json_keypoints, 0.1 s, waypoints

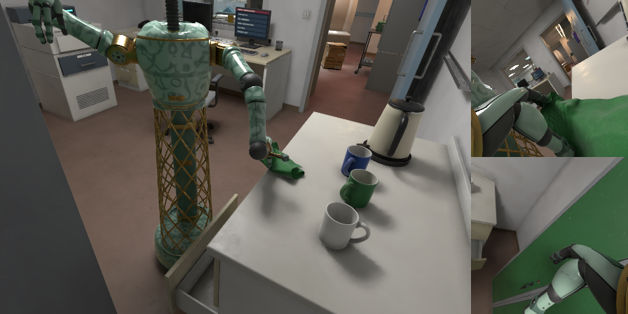R 339 -263 1300, 0 0 -100, 100 0 0, 81, tips 13 -10 103, 18 89 104, 3 90 105. L 301 334 912, -36 32 -88, 90 -14 -42, 81, tips 13 9 104, 19 -89 104, 3 -90 105. Camera 1094 84 1440, -82 13 -56, 12 99 6
{"right": {"points": [338.7, -262.5, 1420.5, 288.2, -262.5, 1300.5, 388.8, -262.5, 1300.4], "thumb": [12.6, -10.3, 103.3], "index": [17.8, 89.0, 104.3], "middle": [3.4, 89.6, 105.3]}, "left": {"points": [343.6, 295.5, 1017.3, 346.0, 326.9, 891.1, 255.7, 341.1, 932.9], "thumb": [13.5, 9.2, 103.7], "index": [18.9, -89.5, 104.0], "middle": [2.7, -89.5, 105.4]}}

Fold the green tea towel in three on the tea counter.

{"right": {"points": [339.3, -261.9, 1420.4, 288.9, -262.1, 1300.5, 389.5, -262.0, 1300.3]}, "left": {"points": [341.2, 294.6, 1014.9, 345.4, 327.8, 889.2, 254.9, 343.0, 930.4], "thumb": [12.4, 6.1, 104.7], "index": [17.7, -83.4, 106.1], "middle": [3.5, -86.4, 105.9]}}
